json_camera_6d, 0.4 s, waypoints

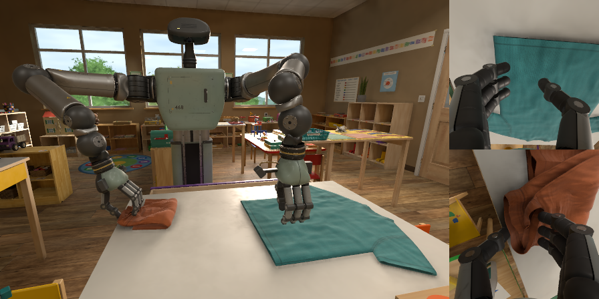R -314 196 701, 34 91 24, 94 -34 -1, 42, tips 0 -31 145, 23 29 147, 0 29 146, -23 29 147. L 163 160 567, 0 97 24, -18 -24 95, 43, tips 0 31 145, 23 -30 146, 0 -29 147, -23 -29 147. Base. Camera 1167, 0 -97 -23
{"right": {"position": [-0.314, 0.196, 0.701], "rotation": [-0.072, -0.228, 0.971, 0.939, -0.343, -0.011], "gripper": 0.042, "thumb": [0.000, -0.031, 0.145], "index": [0.023, 0.029, 0.147], "middle": [0.000, 0.029, 0.146], "ring": [-0.023, 0.029, 0.147]}, "left": {"position": [0.163, 0.160, 0.567], "rotation": [-0.984, 0.044, -0.174, -0.179, -0.240, 0.954], "gripper": 0.043, "thumb": [0.000, 0.031, 0.145], "index": [0.023, -0.030, 0.146], "middle": [0.000, -0.029, 0.147], "ring": [-0.023, -0.029, 0.147]}, "base": [0.000, 0.000, 0.000]}

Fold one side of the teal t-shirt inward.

{"right": {"position": [-0.368, 0.192, 0.699], "rotation": [-0.063, -0.232, 0.971, 0.971, -0.241, 0.006], "gripper": 0.042, "thumb": [0.000, -0.030, 0.145], "index": [0.023, 0.029, 0.146], "middle": [0.000, 0.029, 0.146], "ring": [-0.023, 0.029, 0.147]}, "left": {"position": [0.163, 0.160, 0.567], "rotation": [-0.984, 0.042, -0.174, -0.179, -0.240, 0.954], "gripper": 0.043, "thumb": [0.000, 0.032, 0.145], "index": [0.023, -0.029, 0.146], "middle": [0.000, -0.030, 0.147], "ring": [-0.023, -0.029, 0.147]}, "base": [0.000, 0.000, 0.000]}
